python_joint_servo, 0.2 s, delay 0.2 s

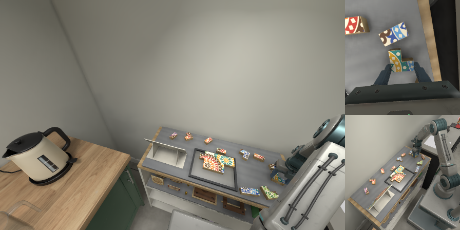R joints 34 43 -3 101 3 36 -22, 483 -306 847, 0 0 -100, -27 -96 0, 58. Torso joints 532. Base. Camera 6 174 1555, 75 22 -62, 28 -96 0
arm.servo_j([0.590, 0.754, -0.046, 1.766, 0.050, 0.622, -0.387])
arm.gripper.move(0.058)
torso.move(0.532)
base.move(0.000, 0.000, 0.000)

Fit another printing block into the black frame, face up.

arm.servo_j([0.583, 0.703, -0.049, 1.770, 0.047, 0.669, -0.381])
arm.gripper.move(0.048)
